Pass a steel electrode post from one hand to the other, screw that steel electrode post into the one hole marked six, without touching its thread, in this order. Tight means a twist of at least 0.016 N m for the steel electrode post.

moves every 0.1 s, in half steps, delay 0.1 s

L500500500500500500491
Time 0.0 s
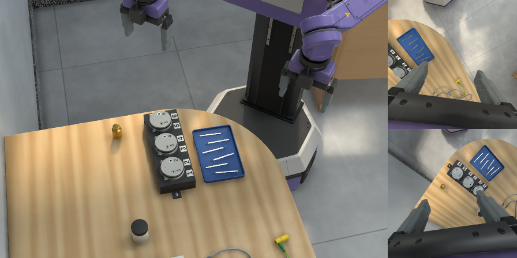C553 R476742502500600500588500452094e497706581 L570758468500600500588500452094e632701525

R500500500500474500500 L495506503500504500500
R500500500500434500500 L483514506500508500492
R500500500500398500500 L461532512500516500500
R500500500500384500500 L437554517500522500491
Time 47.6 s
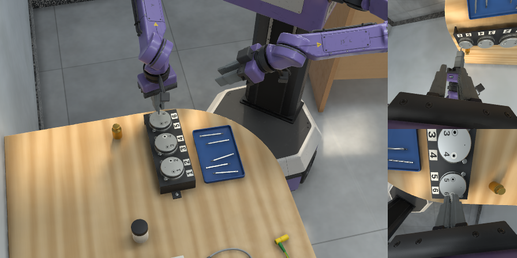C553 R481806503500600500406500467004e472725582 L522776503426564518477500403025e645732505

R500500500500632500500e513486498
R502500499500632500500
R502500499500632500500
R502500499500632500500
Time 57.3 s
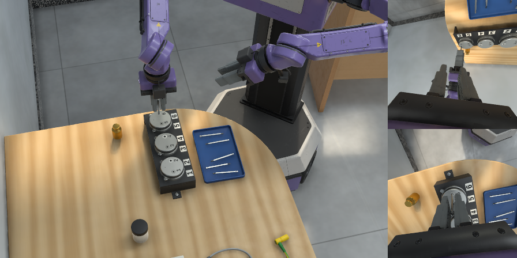C553 R481807502500600500597500523013e482717579 L522776503426564518477500403025e645732505

R501500502500368500500
R500500500500368500500
R500500500500368500500
R500500500500368500500e487510502
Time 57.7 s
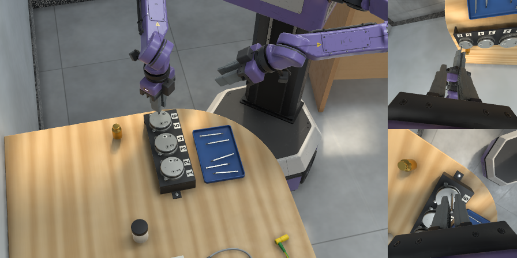C553 R481807503500600500549500587013e478720580 L522776503426564518477500403025e645732505

R500500500500368500500
R500500500500368500500
R500500500500368500500
R500500500500368500500
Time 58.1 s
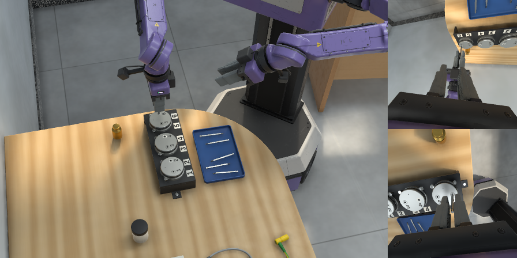C553 R481807503500600500468500595013e475722581 L522776503426564518477500403025e645732505

R500498500498368501500
R500500500500368500500
R500500500500368500500e492508502
R500500500500368500500
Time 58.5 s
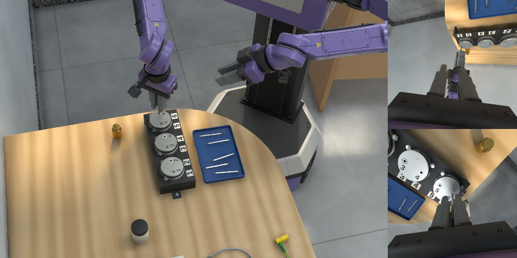C553 R481807503500600500408500540013e473724582 L522776503426564518477500403025e645732505

R500500500500368500500
R501500502500368500500
R500500500500368500500
R500500500499368498500
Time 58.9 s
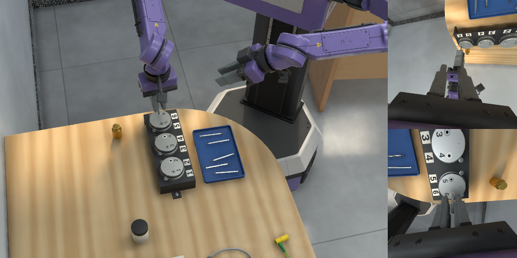C553 R481807503500600500414500449013e471726582 L522776503426564518477500403025e645732505

R500500500500368500500e498504501
R500500500500368500500
R500500500500368500500
R500498500502368499500
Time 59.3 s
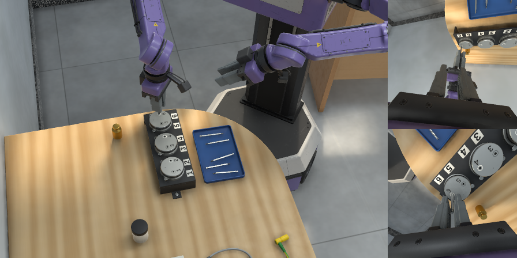C553 R481807502500600500480500402013e470728582 L522776503426564518477500403025e645732505

R500500500500368500500
R500500500500370500500
R500500500500404500500
R500498500500450500500
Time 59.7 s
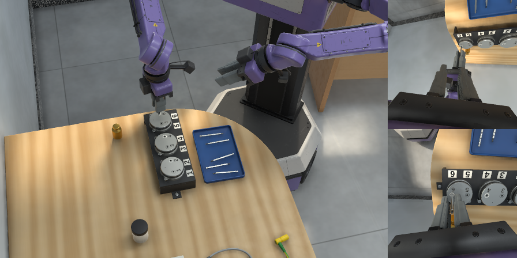C553 R481807502500600500551500414013e469729583 L522776503426564518477500403025e645732505

hold
R500500500500498500487
hold
hold
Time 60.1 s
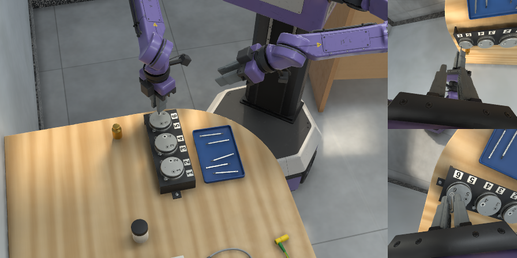C553 R481807502500600500568500427005e469729583 L522776503426564518477500403025e645732505

hold
R500500500500504500500
R500500500500538500500
R500500500500584500500e504492500
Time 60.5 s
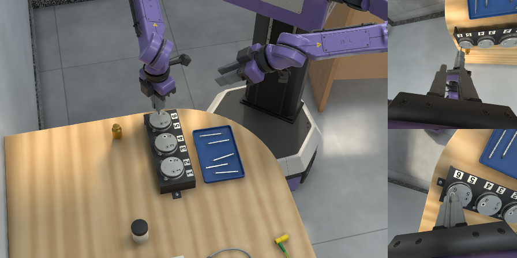C553 R481807503500600500567500426004e469729583 L522776503426564518477500403025e645732505

R500500500500618500500
R500500500500630500500
R500500500500632500500
R502500499500632500500
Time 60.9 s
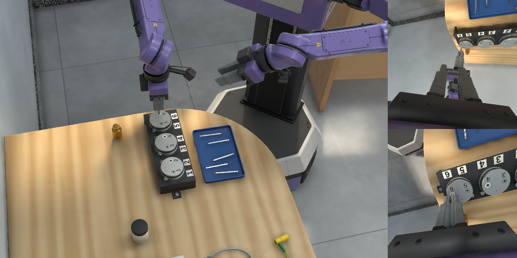C553 R481807503500600500502500400004e469728582 L522776503426564518477500403025e645732505

R502500499500632500500e510490497
R502500499500632500500
R500500500500632500500
R500500500500632500500
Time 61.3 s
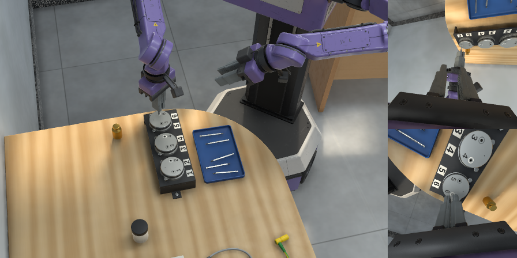C553 R481807503500600500427500432004e471727582 L522776503426564518477500403025e645732505

R500500500500632500500
R500500500500632500500
R500500500500632500500e512488497
R502500499500632500500
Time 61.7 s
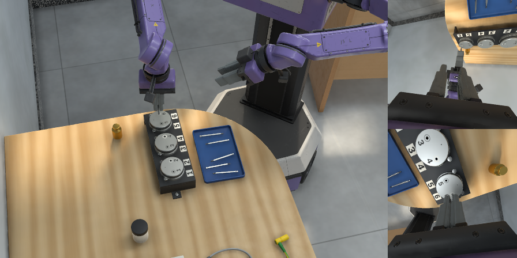C553 R481807503500600500400500508004e472726582 L522776503426564518477500403025e645732505

R502500499500632500500
R500500500500632500500
R500500500500632500500
R500500500500632500500e517486494
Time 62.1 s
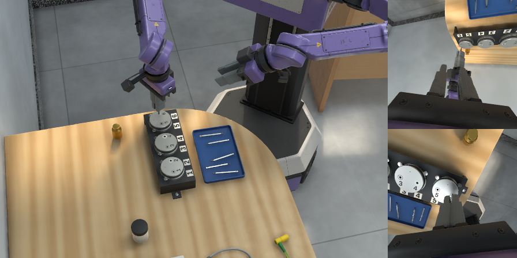C553 R481807503500600500439500580004e474723582 L522776503426564518477500403025e645732505

R500500500502632499500
R502500499500632500500
R502500499500632500500
R500500500500632500500
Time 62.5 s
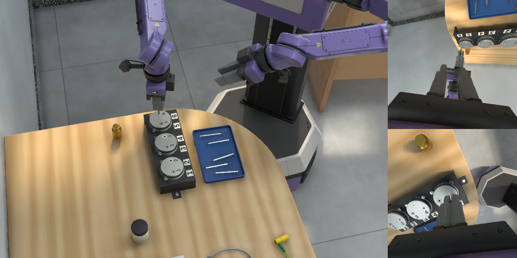C553 R481807503500600500519500598004e476721581 L522776503426564518477500403025e645732505

R500500500500632500500e520486495
R500500500500632500500
R500500500500632500500
R500500500500630500500
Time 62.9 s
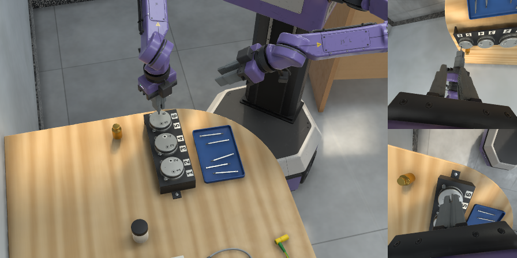C553 R481807503500600500590500543004e481718580 L522776503426564518477500403025e645732505

R500500500500596500500
R500500500500550500500
hold
hold
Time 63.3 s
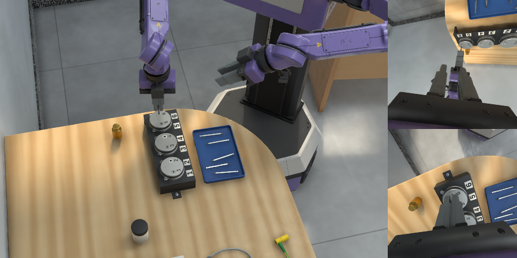C553 R481807503500600500600500501004e482717579 L522776503426564518477500403025e645732505

hold
R500500500500500500510
R500500500500500500509
hold
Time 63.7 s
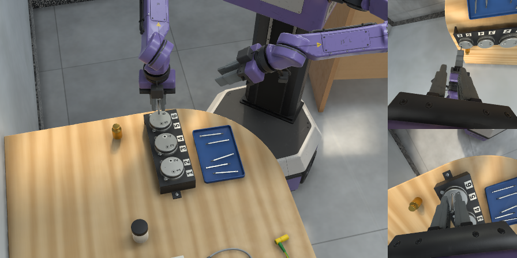C553 R481807503500600500600500501014e482717579 L522776503426564518477500403025e645732505

hold
R500500500500482500500
R500500500500440500500e494504501
R500500500500398500500
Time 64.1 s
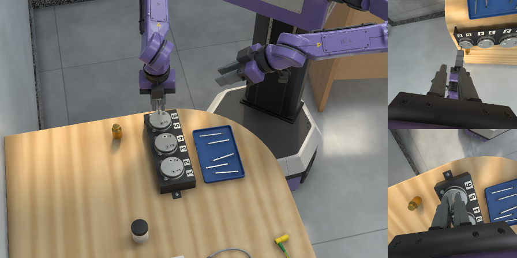C553 R481807502500600500600500508013e482717579 L522776503426564518477500403025e645732505

R500500500500374500500
R500500500500368500500
R501500502500368500500
R500500500500368500500
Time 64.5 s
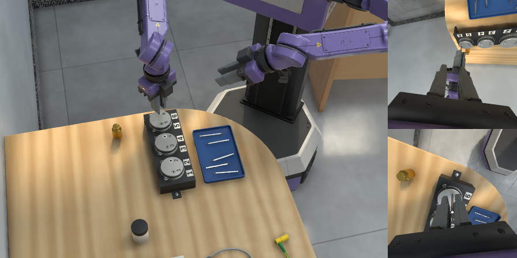C553 R481807502500600500566500575013e479719580 L522776503426564518477500403025e645732505

R501500502500368500500e487510502
R500500500500368500500
R500500500500368500500
R500500500500368500500
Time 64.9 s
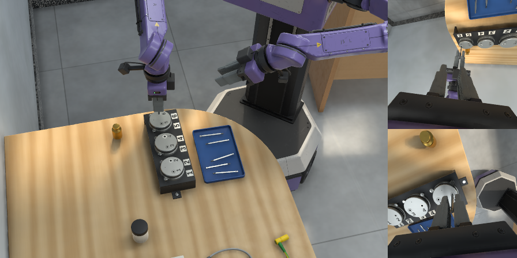C553 R481807503500600500488500599013e476721581 L522776503426564518477500403025e645732505

R500500500500368500500
R500500500500368500500
R500500500500368500500
R500500500500368500500e492508502
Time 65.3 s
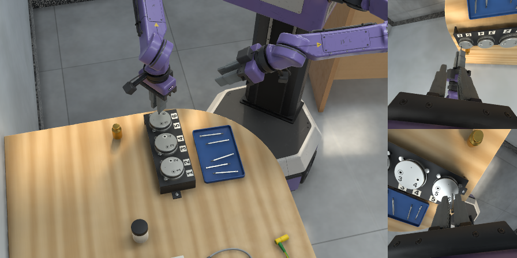C553 R481807503500600500418500558013e473724581 L522776503426564518477500403025e645732505

R500500500499368498500
R500500500499368498500
R500500500500368500500
R500500500500368500500
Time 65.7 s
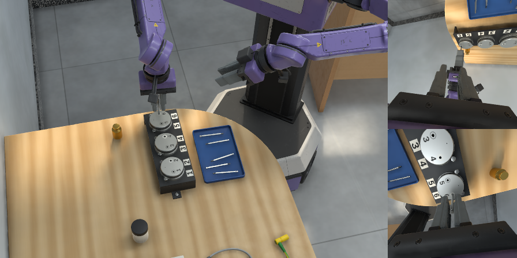C553 R481807502500600500405500468013e471726582 L522776503426564518477500403025e645732505

R500500500500368500500e496504502
R500500500500368500500
R500498500500368500500
R500498500500368500500
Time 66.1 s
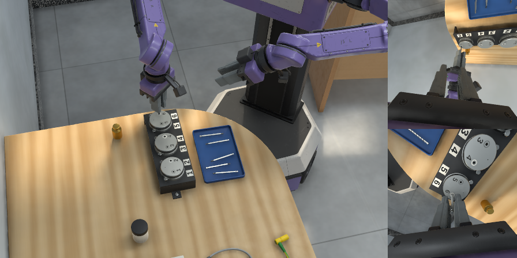C553 R481807502500600500460500408013e470727582 L522776503426564518477500403025e645732505

R500500500500368500500
R500502500500368500500
R501500502500368500500
R500500500500384500500
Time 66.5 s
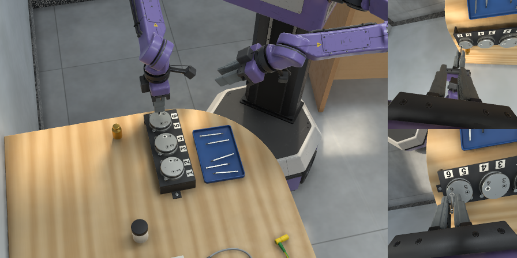C553 R481807502500600500532500405013e469729582 L522776503426564518477500403025e645732505

R500498500500428500500
R500500500500470500500
hold
R500500500500500500487
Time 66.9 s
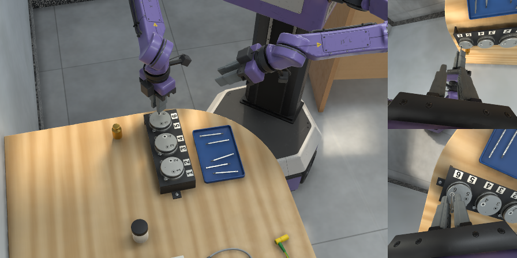C553 R481807502500600500568500427013e468729583 L522776503426564518477500403025e645732505

hold
hold
hold
R502500499500518500500e505494497
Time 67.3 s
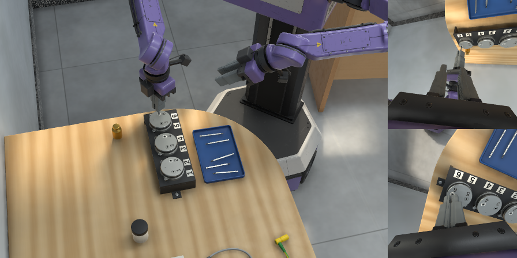C553 R481807503500600500568500427004e468729583 L522776503426564518477500403025e645732505

R502500499500560500500
R500500500500600500500
R500500500500624500500
R500500500500632500500
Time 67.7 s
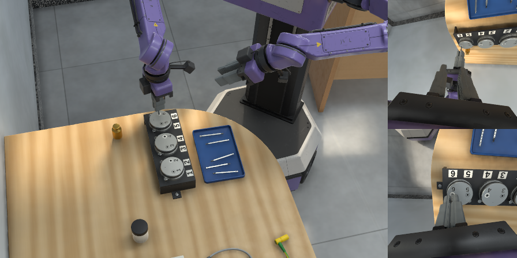C553 R481807503500600500533500406004e469729582 L522776503426564518477500403025e645732505

R502500499500632500500
R502500499499632498500e508490498
R502500499499632498500
R502500499500632500500
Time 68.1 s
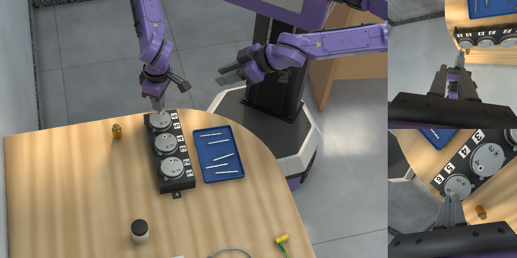C553 R481807503500600500452500412004e470728582 L522776503426564518477500403025e645732505

R502500499500632500500
R500500500500632500500
R500500500500632500500
R500500500500632500500
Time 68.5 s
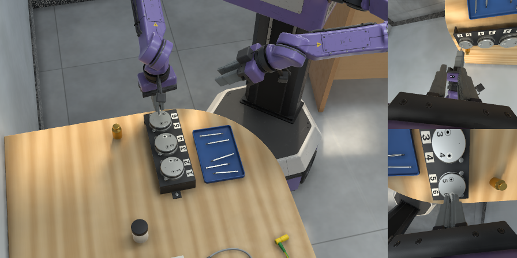C553 R481807503500600500403500477004e471726582 L522776503426564518477500403025e645732505

R502500499500632500500e513488496
R502500499500632500500
R502500499500632500500
R500500500500632500500
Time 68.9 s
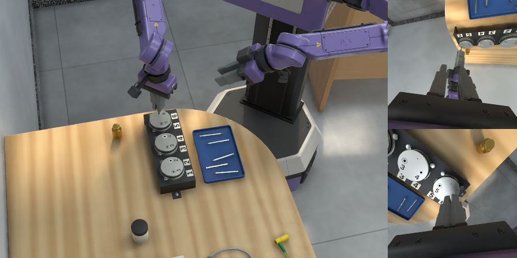C553 R481807503500600500418500557004e473724582 L522776503426564518477500403025e645732505

R500500500500632500500
R500500500502632499500e515488495
R502500499500634500500
R502500499500634500500
